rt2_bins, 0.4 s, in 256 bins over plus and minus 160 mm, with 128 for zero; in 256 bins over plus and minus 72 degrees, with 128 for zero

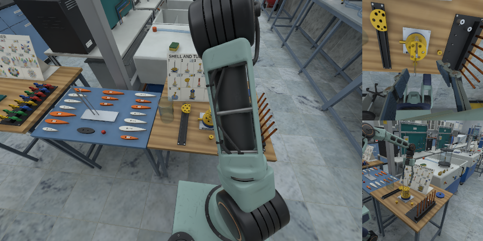R 513 8 239, -25 -10 -96, 37 -93 0, 74. Base. Camera -8 144 704, 58 7 -81, 12 -99 0

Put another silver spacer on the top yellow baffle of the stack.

0 148 83 118 127 130 171 195 128 128 128
